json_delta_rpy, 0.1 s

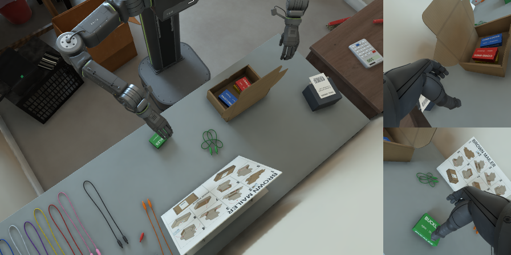R 539 -373 900, 5 2 -100, 94 33 6, 80, tips 13 -7 104, 18 85 105, 3 86 105, -11 86 102, -23 84 88. L 552 241 952, 4 -3 -100, -82 56 -6, 62, tips 13 -2 104, 18 -76 105, 3 -77 105, -11 -77 102, -22 -75 92. Base. Camera 908 -492 1939, -27 20 -94, 56 83 1

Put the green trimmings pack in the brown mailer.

{"right": {"position": {"x": 0.3, "y": -3.5, "z": -10.4}, "rotation": {"roll": -0.1, "pitch": 0.2, "yaw": -0.5}}}
